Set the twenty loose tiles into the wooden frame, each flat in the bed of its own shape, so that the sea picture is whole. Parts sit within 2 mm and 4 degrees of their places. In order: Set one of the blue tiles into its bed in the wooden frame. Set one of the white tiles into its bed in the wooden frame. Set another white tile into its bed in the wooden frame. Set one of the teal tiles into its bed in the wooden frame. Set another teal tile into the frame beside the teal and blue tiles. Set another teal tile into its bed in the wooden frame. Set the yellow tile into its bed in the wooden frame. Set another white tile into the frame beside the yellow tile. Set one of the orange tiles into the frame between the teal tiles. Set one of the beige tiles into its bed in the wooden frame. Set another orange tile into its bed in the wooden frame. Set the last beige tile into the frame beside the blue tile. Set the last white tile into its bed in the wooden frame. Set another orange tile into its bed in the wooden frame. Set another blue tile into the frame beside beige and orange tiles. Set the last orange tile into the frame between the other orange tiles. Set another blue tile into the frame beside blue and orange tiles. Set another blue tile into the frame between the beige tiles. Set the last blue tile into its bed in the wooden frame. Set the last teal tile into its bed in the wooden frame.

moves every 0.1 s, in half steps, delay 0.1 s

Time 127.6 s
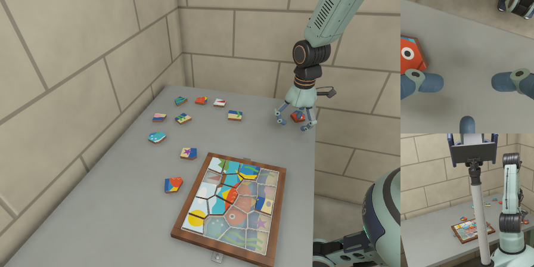C540 R575637425502600502443503418057t500464637i532518638m468518638e586500383

R540508575502506499500
R522506544
R510504519
hold
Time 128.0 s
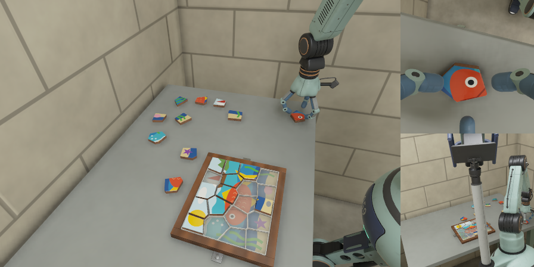C540 R582639439502600503440504420057t500464637i532518638m468518638e589504390

R500500500
hold
R500502500
R498510500
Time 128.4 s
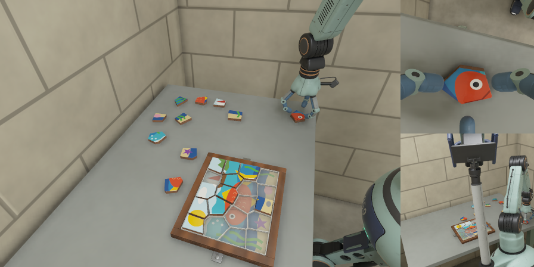C540 R582639439503600504440505420057t500464637i532518638m468518638e589504390

R498518500
R499522498
R499522498
R500518500
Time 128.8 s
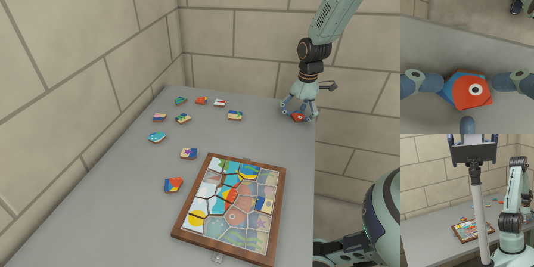C540 R582642439503600504440505420057t500464637i532518638m468518638e588505392

R500512500
hold
hold
R500500500t500502499i496498495m504497495
Rt500506496
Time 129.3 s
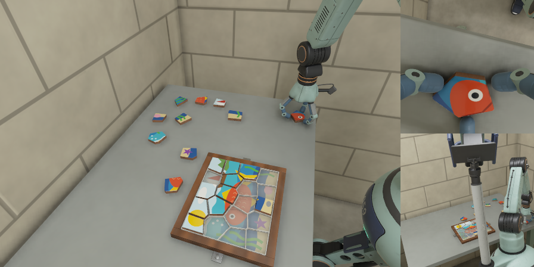C540 R582645439503600504440505420057t500464637i532518638m468518638e588507393

Ri496498496m504498496
Ri496498498m504498498
Rt500498501i496498499
Rt500495503i499499500m499500500
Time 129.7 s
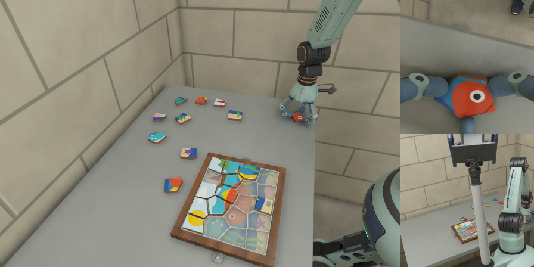C540 R582645439503600504440505420047t500470633i527516633m473516633e588507393

Rt500499502i499499499m501499499
Rt500502500i497498498m504498498
hold
Rt500504496i495497498m506497498
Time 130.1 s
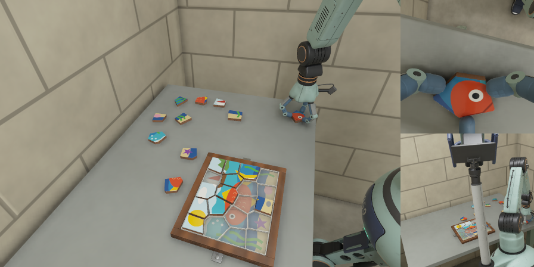C540 R582645439503600504440505420046t500467636i526515632m474515632e588507393

Rt500505496i494497498
Rm507496497
Ri493497497
Rt500505498m508495496
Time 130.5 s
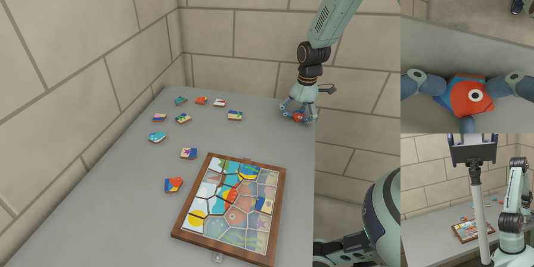C540 R582645439503600504440505420045t500468634i526514632m474515633e588507393

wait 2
R500498500
R500496500
R500492500
R500486500
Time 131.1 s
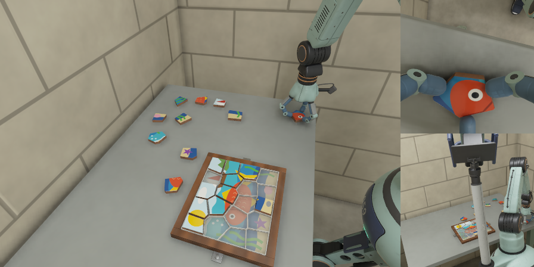C540 R582644439503600504440505420045t500468634i525514632m474515633e588507392

R500480500
R499476498500502498500
R491470487500510500500
R478468470500522500500
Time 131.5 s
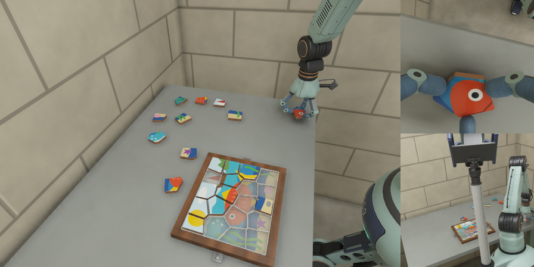C540 R581639438503600504437505422045t500468634i525514632m474515633e588503389

R459472441500540500500
R442482414498556501500
R435490402497566503500
R437498403498566501500
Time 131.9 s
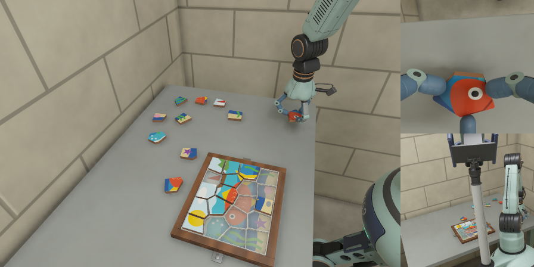C540 R570634421504600502413504451045t500467634i525515632m475515632e583497378

R435500402500568502500
R433500402499568504500t500505498i493496496m506494496
R434500404497566503500
R433500402497566503500
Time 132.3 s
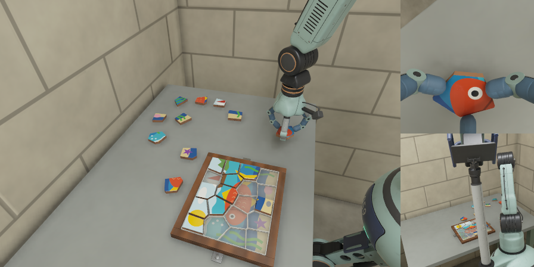C540 R556634400504600501400504500045t500467635i525515632m475515632e577494367

R433502400499568504500
R433500402500568502500
R433500402498566501500
R433500402499568504500
